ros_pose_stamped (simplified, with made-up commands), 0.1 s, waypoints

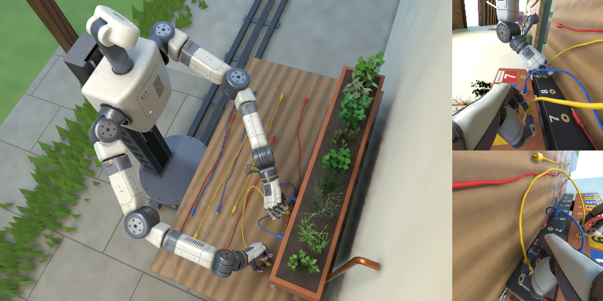R 736 -379 31, 72 -12 -68, -4 98 -21, 3, tips 20 33 107, 19 57 108, 6 46 62, -10 43 56, -22 42 50. L 737 -204 132, 74 -14 -66, 1 98 -21, 4, tips 18 -32 108, 18 -56 109, 6 -45 62, -10 -43 56, -22 -42 51. Base. Camera 799 -553 1422, -26 35 -90, 91 40 -10
right_pose: {position: {x: 0.7355, y: -0.3790, z: 0.0308}, orientation: {x: -0.058, y: 0.915, z: -0.091, w: 0.389}}
right_gripper: {position: 0.0034}
right_thumb: {thumb_x: 0.0200, thumb_y: 0.0331, thumb_z: 0.1069}
right_index: {index_x: 0.0187, index_y: 0.0574, index_z: 0.1080}
right_middle: {middle_x: 0.0062, middle_y: 0.0456, middle_z: 0.0621}
right_ring: {ring_x: -0.0101, ring_y: 0.0432, ring_z: 0.0557}
right_little: {little_x: -0.0220, little_y: 0.0418, little_z: 0.0504}
left_pose: {position: {x: 0.7368, y: -0.2040, z: 0.1317}, orientation: {x: -0.039, y: 0.909, z: -0.096, w: 0.403}}
left_gripper: {position: 0.0038}
left_thumb: {thumb_x: 0.0184, thumb_y: -0.0319, thumb_z: 0.1078}
left_index: {index_x: 0.0185, index_y: -0.0559, index_z: 0.1092}
left_middle: {middle_x: 0.0061, middle_y: -0.0455, middle_z: 0.0620}
left_ring: {ring_x: -0.0100, ring_y: -0.0431, ring_z: 0.0559}
left_little: {little_x: -0.0218, little_y: -0.0419, little_z: 0.0510}
base: {forward: 0.0000, left: 0.0000, turn_left: 0.000}

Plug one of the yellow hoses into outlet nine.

right_pose: {position: {x: 0.7400, y: -0.3793, z: 0.0310}, orientation: {x: -0.057, y: 0.914, z: -0.090, w: 0.390}}
right_gripper: {position: 0.0000}
right_thumb: {thumb_x: 0.0204, thumb_y: 0.0388, thumb_z: 0.1043}
right_index: {index_x: 0.0196, index_y: 0.0517, index_z: 0.1053}
right_middle: {middle_x: 0.0063, middle_y: 0.0446, middle_z: 0.0629}
right_ring: {ring_x: -0.0102, ring_y: 0.0434, ring_z: 0.0556}
right_little: {little_x: -0.0215, little_y: 0.0413, little_z: 0.0507}
left_pose: {position: {x: 0.7412, y: -0.2044, z: 0.1316}, orientation: {x: -0.039, y: 0.909, z: -0.096, w: 0.403}}
left_gripper: {position: 0.0000}
left_thumb: {thumb_x: 0.0183, thumb_y: -0.0361, thumb_z: 0.1042}
left_index: {index_x: 0.0200, index_y: -0.0474, index_z: 0.1046}
left_middle: {middle_x: 0.0060, middle_y: -0.0455, middle_z: 0.0620}
left_ring: {ring_x: -0.0105, ring_y: -0.0417, ring_z: 0.0566}
left_little: {little_x: -0.0214, little_y: -0.0419, little_z: 0.0511}
base: {forward: 0.0000, left: 0.0000, turn_left: -0.001}
